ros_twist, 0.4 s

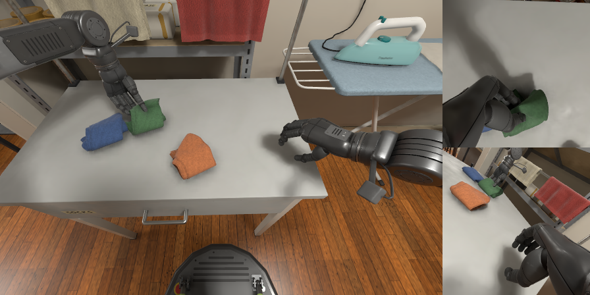R 409 -184 878, 28 27 -92, 65 65 39, 40, tips 15 19 125, 21 74 125, 4 75 125, -13 75 122, -27 77 109. L 570 248 871, -48 -53 -70, -48 -51 71, 5, tips 16 -32 125, 21 -52 126, 4 -51 126, -13 -48 122, -27 -49 109. Base. Head 0 46. Camera 153 -1 1253, 57 0 -82, 0 -100 0

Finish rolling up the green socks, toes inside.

right_twist: {linear: {x: 0.000, y: 0.000, z: 0.000}, angular: {x: 0.00, y: 0.00, z: 0.00}}
right_gripper: {position: 0.040}
right_thumb: {thumb_x: 0.000, thumb_y: 0.000, thumb_z: 0.000}
right_index: {index_x: 0.000, index_y: 0.000, index_z: 0.000}
right_middle: {middle_x: 0.000, middle_y: 0.000, middle_z: 0.000}
right_ring: {ring_x: 0.000, ring_y: 0.000, ring_z: 0.000}
right_little: {little_x: 0.000, little_y: 0.000, little_z: 0.000}
left_twist: {linear: {x: -0.011, y: 0.019, z: -0.023}, angular: {x: -0.05, y: 0.05, z: 0.14}}
left_gripper: {position: 0.000}
left_thumb: {thumb_x: 0.000, thumb_y: 0.000, thumb_z: 0.000}
left_index: {index_x: 0.000, index_y: 0.000, index_z: 0.000}
left_middle: {middle_x: 0.000, middle_y: 0.000, middle_z: 0.000}
left_ring: {ring_x: 0.000, ring_y: 0.000, ring_z: 0.000}
left_little: {little_x: 0.000, little_y: 0.000, little_z: 0.000}
cmd_vel: {linear: {x: 0.000, y: 0.000}, angular: {z: 0.000}}
head: {pan: 0.00, tilt: 0.00}
